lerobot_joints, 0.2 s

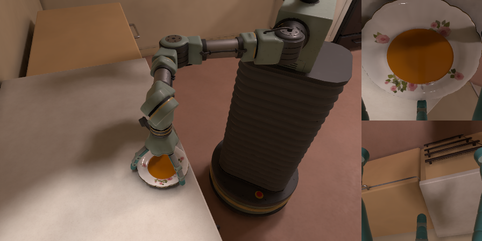R joints 123 4 -83 70 -113 138 111, 452 32 1237, 0 0 -100, 0 100 0, 142, tips 0 -82 147, 71 41 147, -71 41 147. L joints 88 25 89 92 -51 -112 18, 265 664 932, 0 1 -100, 13 -99 -1, 142, tips 0 88 143, 79 -45 141, -79 -45 141. Torso joints 349. Camera 15 1051 1586, 31 -63 -71, -89 -45 1
{"right_j1.pos": 122.9, "right_j2.pos": 4.0, "right_j3.pos": -83.4, "right_j4.pos": 70.5, "right_j5.pos": -113.2, "right_j6.pos": 138.0, "right_j7.pos": 110.7, "right_grip.pos": 100, "right_thumb_x.pos": 0.0, "right_thumb_y.pos": -81.8, "right_thumb_z.pos": 146.7, "right_index_x.pos": 70.7, "right_index_y.pos": 40.8, "right_index_z.pos": 146.7, "right_middle_x.pos": -70.7, "right_middle_y.pos": 40.8, "right_middle_z.pos": 146.7, "left_j1.pos": 87.7, "left_j2.pos": 25.1, "left_j3.pos": 88.8, "left_j4.pos": 91.7, "left_j5.pos": -50.8, "left_j6.pos": -112.2, "left_j7.pos": 17.6, "left_grip.pos": 100, "left_thumb_x.pos": 0.0, "left_thumb_y.pos": 88.1, "left_thumb_z.pos": 142.6, "left_index_x.pos": 79.0, "left_index_y.pos": -45.2, "left_index_z.pos": 141.1, "left_middle_x.pos": -78.5, "left_middle_y.pos": -45.1, "left_middle_z.pos": 141.0, "t1.pos": 349.3}

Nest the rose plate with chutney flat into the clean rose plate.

{"right_j1.pos": 122.9, "right_j2.pos": 4.0, "right_j3.pos": -83.4, "right_j4.pos": 70.5, "right_j5.pos": -113.2, "right_j6.pos": 138.0, "right_j7.pos": 110.7, "right_grip.pos": 100, "right_thumb_x.pos": 0.0, "right_thumb_y.pos": -81.8, "right_thumb_z.pos": 146.7, "right_index_x.pos": 70.7, "right_index_y.pos": 40.8, "right_index_z.pos": 146.8, "right_middle_x.pos": -70.7, "right_middle_y.pos": 40.8, "right_middle_z.pos": 146.8, "left_j1.pos": 88.3, "left_j2.pos": 25.2, "left_j3.pos": 88.3, "left_j4.pos": 91.8, "left_j5.pos": -51.2, "left_j6.pos": -112.6, "left_j7.pos": 17.7, "left_grip.pos": 100, "left_thumb_x.pos": 0.0, "left_thumb_y.pos": 98.0, "left_thumb_z.pos": 136.1, "left_index_x.pos": 85.1, "left_index_y.pos": -49.0, "left_index_z.pos": 136.0, "left_middle_x.pos": -84.5, "left_middle_y.pos": -49.1, "left_middle_z.pos": 136.0, "t1.pos": 349.3}
